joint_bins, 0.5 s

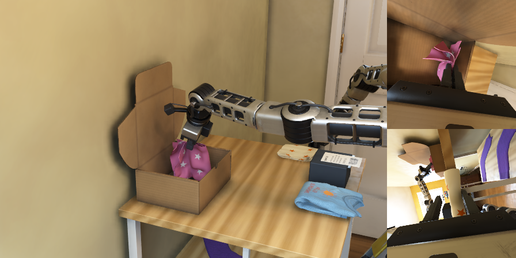R joints 52 73 -126 54 38 95 -63, 329 -446 2, 51 86 -6, -1 -7 -100, 48. L joints 83 -6 -68 25 83 -66 20, 661 -46 133, 28 -45 -85, -17 -89 41, 4. Torso joints 357. Base. Camera 337 1217 652, 23 -91 -34, -97 -24 0

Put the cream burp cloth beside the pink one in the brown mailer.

124 140 149 138 113 122 136 74 119 137 127 132 125 132 121 0 128 128 128 128
